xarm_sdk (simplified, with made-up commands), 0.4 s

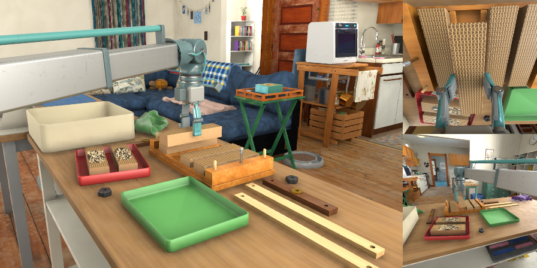R 872 364 907, 0 0 -100, 0 -100 0, 51. Camera 332 -503 1179, 53 80 -27, 83 -55 0
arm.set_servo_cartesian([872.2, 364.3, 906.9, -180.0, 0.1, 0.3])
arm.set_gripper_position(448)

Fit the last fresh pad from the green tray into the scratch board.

arm.set_servo_cartesian([879.1, 363.7, 905.3, -180.0, 0.1, 0.1])
arm.set_gripper_position(425)
